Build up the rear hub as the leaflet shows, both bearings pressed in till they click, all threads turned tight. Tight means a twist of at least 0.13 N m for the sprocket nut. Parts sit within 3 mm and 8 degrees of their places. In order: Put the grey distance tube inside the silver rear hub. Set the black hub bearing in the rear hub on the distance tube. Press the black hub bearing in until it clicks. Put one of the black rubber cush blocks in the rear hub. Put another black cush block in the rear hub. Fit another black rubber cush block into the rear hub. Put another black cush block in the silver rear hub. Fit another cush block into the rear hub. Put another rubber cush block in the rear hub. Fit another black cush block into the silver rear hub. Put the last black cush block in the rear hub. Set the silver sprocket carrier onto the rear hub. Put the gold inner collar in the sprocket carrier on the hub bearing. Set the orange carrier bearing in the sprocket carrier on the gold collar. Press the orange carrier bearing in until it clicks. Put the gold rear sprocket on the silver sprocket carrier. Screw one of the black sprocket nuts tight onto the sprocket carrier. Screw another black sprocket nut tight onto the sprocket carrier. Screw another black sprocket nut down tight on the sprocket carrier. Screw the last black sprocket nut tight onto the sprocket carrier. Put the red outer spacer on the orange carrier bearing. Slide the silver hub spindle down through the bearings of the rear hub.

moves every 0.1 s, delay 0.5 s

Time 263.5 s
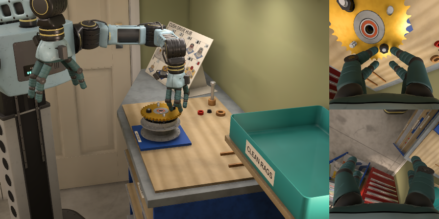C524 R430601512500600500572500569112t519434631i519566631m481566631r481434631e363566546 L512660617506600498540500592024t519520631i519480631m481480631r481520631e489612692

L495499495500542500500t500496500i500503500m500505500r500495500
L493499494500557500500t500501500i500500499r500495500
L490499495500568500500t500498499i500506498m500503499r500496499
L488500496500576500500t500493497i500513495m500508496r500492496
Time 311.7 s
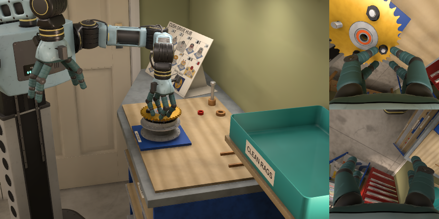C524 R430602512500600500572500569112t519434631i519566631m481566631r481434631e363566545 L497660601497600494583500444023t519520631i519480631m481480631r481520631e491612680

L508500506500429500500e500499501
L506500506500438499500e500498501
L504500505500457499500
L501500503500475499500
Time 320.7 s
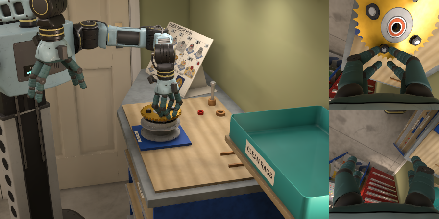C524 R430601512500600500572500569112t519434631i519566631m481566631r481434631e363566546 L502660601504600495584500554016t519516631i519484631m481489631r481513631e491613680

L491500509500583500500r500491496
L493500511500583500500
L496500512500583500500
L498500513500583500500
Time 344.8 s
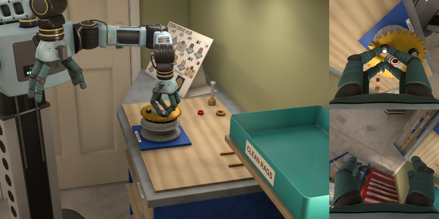C524 R430601512500600500572500569112t519434631i519566631m481566631r481434631e363566546 L501661609503600506411500546010t519514629i519488630m481496628r481505627e491612681

hold
L500501500501509500500
L501501499501515500500
L501501499501515500500
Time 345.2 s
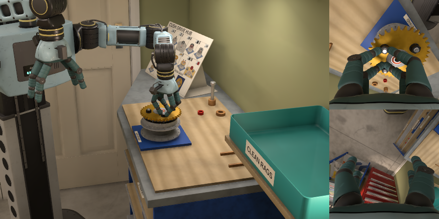C524 R430601512500600500572500569112t519434631i519566631m481566631r481434631e363566546 L502661608503600505417500556010t519514629i519488630m481496628r481505627e491612681

L501501500500510500500
hold
hold
hold
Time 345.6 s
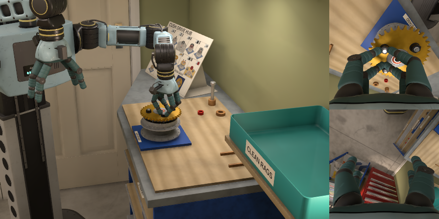C524 R430601512500600500572500569112t519434631i519566631m481566631r481434631e363566546 L502661608504600506421500561010t520514629i519488630m481496628r481505627e491612681

hold
L500500500t499485493i500524487m500519488r500481488
L500498500t500499500i500499500m500499500r500499500
L500495500t500502500i500498500m500498500r500502500
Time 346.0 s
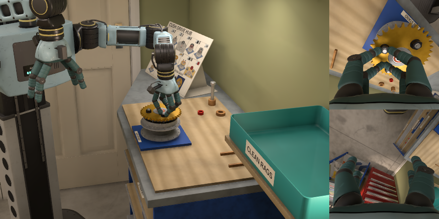C524 R430601512500600500572500569112t519434631i519566631m481566631r481434631e363566546 L502661608504600505426500567010t520514629i519488630m481496628r481505627e491612681

L499490501500500500500t500504500i500496500m500496500r500504500
L499485502500494500500t499510500i500489500m500486501r500514501
L498482505500486500500t499515500i500486500m500482502r500518502
L497484509499473500500t499509501i500489501m500483503r500517503
L497488512499462501500m500489502r500511502e500493509
L498492515498453501500i500497501m500493501r500506501e498495513
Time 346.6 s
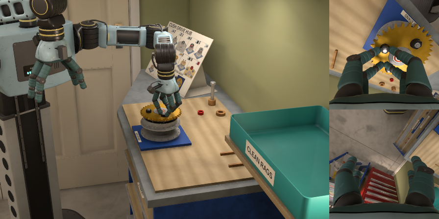C524 R430602512500600500572500569112t519434631i519566631m481566631r481434631e363566546 L503660608504600505426500567016t520518630i519485630m481493628r481508628e491611681

L498494518498449501500
L498495520498447500500r500502500
L498496521498446500500
L498497522498446500500
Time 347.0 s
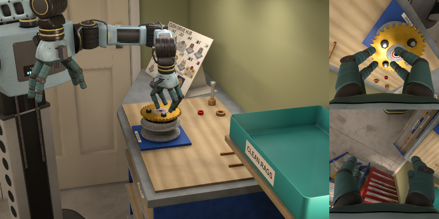C524 R430601512500600500572500569112t519434631i519566631m481566631r481434631e363566546 L502655610503600505413500549040t519529631i519473631m481475631r481525631e491610683

L497497523498446500500
L497497524498446499500
L496497525499446499500
L495498526499446499500
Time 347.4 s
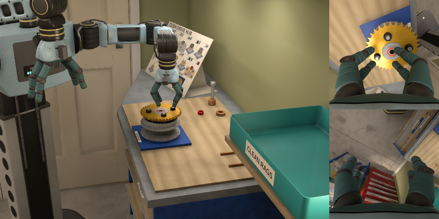C524 R430601512500600500572500569112t519434631i519566631m481566631r481434631e363566546 L502654616500600503400500495041t519529631i519472631m481472631r481528631e490609689

L494498527499446499500
L493498528499446498500
L493497528499446498500
L491498529500446498500
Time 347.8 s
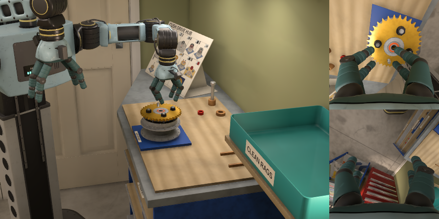C524 R430601512500600500572500569112t519434631i519566631m481566631r481434631e363566546 L502653623499600500419500441041t519529631i519472631m481472631r481528631e488609697

L490498529500446498500
L489500529501447498500
L488503529501447498500
L486507528501446498500
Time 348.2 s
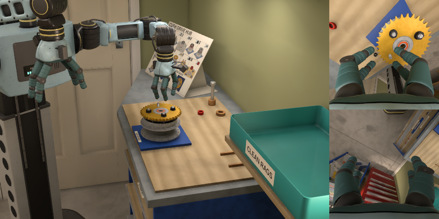C524 R430601513500600500572500569112t519434631i519566631m481566631r481434631e363566546 L500653631501600499465500406041t519529631i519472631m481472631r481528631e484608706

L485511527501447498500
L485519525502450499500
L486528522502455499500
L490535516502467499500
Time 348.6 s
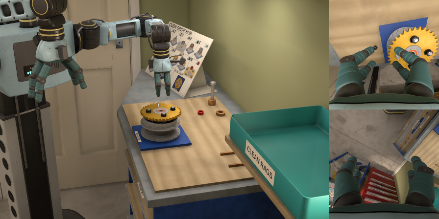C524 R430601513500600500572500569112t519434631i519566631m481566631r481434631e364566546 L497653641504600501528500404041t519529631i519472631m481472631r481528631e479608714

L493538509501480499500
L496539505
L497539502500496500500
L498538501
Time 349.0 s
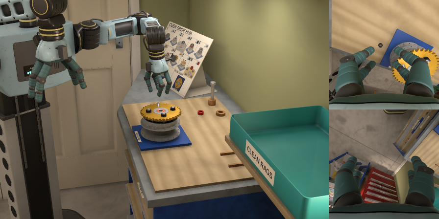C524 R430601513500600500572500569112t519434631i519566631m481566631r481434631e364566546 L493659649504600505573500431041t519529631i519472631m481472631r481528631e474607721

L498535500
L498529500
L498523501
L499515501
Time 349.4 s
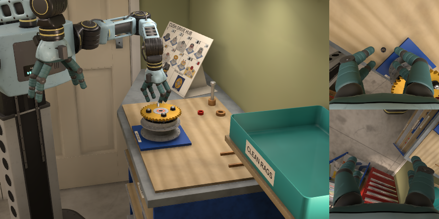C524 R430602513500600500572500569112t519434631i519566631m481566631r481434631e364566546 L492670651504600506581500441041t519529631i519472631m481472631r481528631e473607722

hold
L499503500
hold
hold
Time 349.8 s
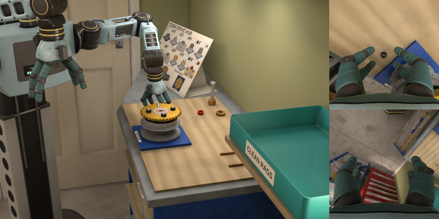C524 R430601513500600500572500569112t519434631i519566631m481566631r481434631e364566546 L492680651504600506581500441041t519529631i519472631m481472631r481528631e474608721

hold
L499504501500502500500t500495500i500505500m500505500r500496500
L499510502
L499514502500502500500i500505500r500496500
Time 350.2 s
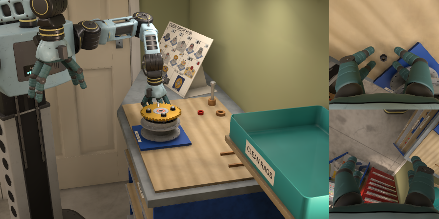C524 R430601513500600500572500569112t519434631i519566631m481566631r481434631e364566546 L492683651504600506581500441041t519529631i519472631m481472631r481528631e474609720

L499514502t500497499i500506498m500505499r500495499
L499510501t500487496i500521493m500520493r500480494
Lt500495499i500509498m500508498r500492498
Lt500486496i500520492m500521492r500480492
Lt500506502i500489503m500490503r500509503
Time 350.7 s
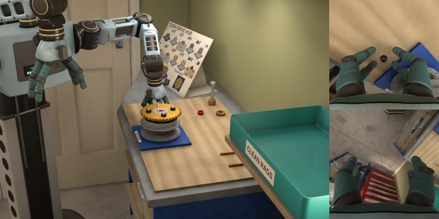C524 R430601513500600500572500569112t519434631i519566631m481566631r481434631e364566546 L492685651504600506580500440032t519524631i519476631m481476631r481525631e475609720

Lm500488504r500511504
Lt500510503m500485504r500513504
Lm500493502r500507502
Li500497501m500499500r500501500
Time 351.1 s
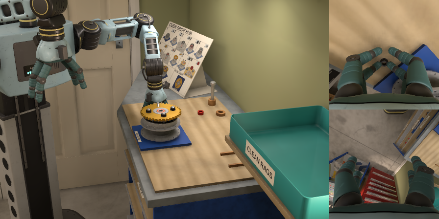C524 R430601513500600500572500569112t519434631i519566631m481566631r481434631e364566546 L492688651504600506580500440009t519515629i519490627m481487628r481514628e475609720

hold
Lm500502500
Lt500496500i500504500m500506500r500495500
L499500500
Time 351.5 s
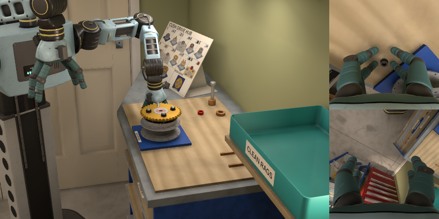C524 R430602513500600500572500569112t519434631i519566631m481566631r481434631e364566546 L492688651504600506580500440028t519522631i519478631m481475632r481524631e475609720

L499501500t500496500i500505500m500506500r500495500
Lt500496500i500505500m500506500r500494500
Lt500496500i500504500m500506499
Lt500496500i500505500m500506499r500494499
L499501500t500496500i500505500m500506499r500494499
Lt500496500m500502500r500497500
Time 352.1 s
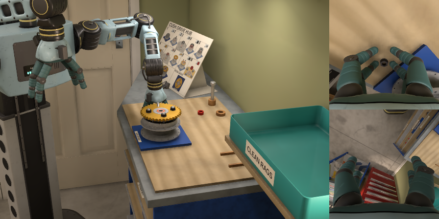C524 R430601513500600500572500569112t519434631i519566631m481566631r481434631e364566546 L492688651504600506580500440021t519519631i519481631m481481631r481520631e475609720

Li500501500m500501500r500499500
Lt500498499i500504498m500506498r500494498
Lt500496498i500509496m500511496r500489496
Lt500492496i500514493m500517493r500483493
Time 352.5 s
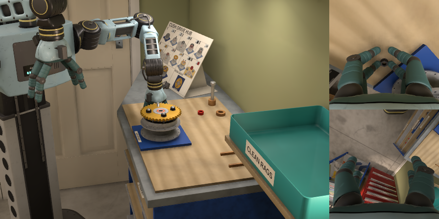C524 R430602512500600500572500569112t519434631i519566631m481566631r481434631e364566546 L492688651504600505580500440012t519514631i519486631m481485631r481516631e475609720

hold
Lt500496498i500507497
Lt500501501i500499501m500508497r500492497
Lt500504501i500495502m500504498r500496498
